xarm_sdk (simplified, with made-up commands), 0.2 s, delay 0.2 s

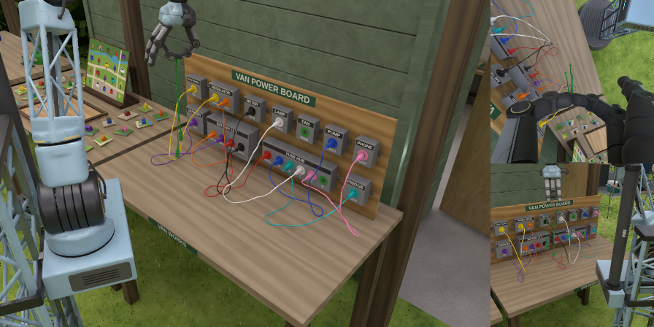R 424 469 521, -11 -7 -99, -99 -4 11, 0, tips 0 -11 159, 30 91 178, 0 7 162, -30 91 178. Base. Camera 178 -888 985, 29 79 -54, 94 -34 1
arm.set_servo_cartesian([424.4, 468.8, 520.8, 173.5, -3.5, -87.0])
arm.set_gripper_position(0)
arm.move_thumb(0.0, -10.9, 159.1)
arm.move_index(30.3, 90.9, 177.8)
arm.move_middle(0.0, 6.9, 161.8)
arm.move_ring(-30.3, 90.8, 177.7)
base.move(0.0, 0.0, 0.0)

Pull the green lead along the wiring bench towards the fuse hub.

arm.set_servo_cartesian([424.5, 468.7, 520.9, 173.5, -3.5, -87.1])
arm.move_thumb(0.0, 1.2, 150.9)
arm.move_index(30.3, 93.0, 176.8)
arm.move_middle(0.0, -13.0, 147.8)
arm.move_ring(-30.3, 93.4, 176.8)
base.move(-0.1, 0.0, 0.0)
